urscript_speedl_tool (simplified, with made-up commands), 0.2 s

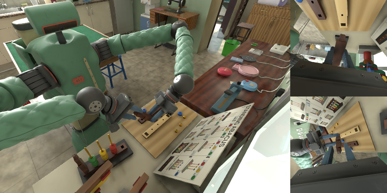R -36 461 365, 65 70 30, -64 71 -29, 34. L 29 523 396, -64 71 -29, 41 0 -91, 27. Camera 675, 0 70 71, 100 0 0

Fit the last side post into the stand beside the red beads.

right: speedl(in_tool([0.000, 0.000, 0.045, 0.00, 0.00, 0.00]), a=5)
right: rq_move(176)
left: speedl(in_tool([0.000, 0.000, 0.000, 0.00, 0.00, 0.00]), a=5)
left: rq_move(255)
